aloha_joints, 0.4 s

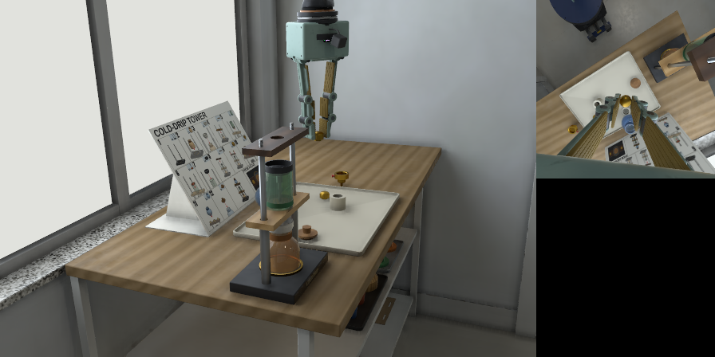R joints 0 47 89 -1 43 -140, 896 -9 268, 1 -1 -100, 63 77 0, 27. Torso joints 235. Camera 482 1164 546, 40 -86 -31, -91 -41 -3
[0.006, 0.828, 1.562, -0.018, 0.743, -2.447, 0.15, 0.235]

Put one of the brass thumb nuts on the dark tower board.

[-0.084, 0.771, 1.524, 0.002, 0.843, -2.694, 0.00, 0.235]
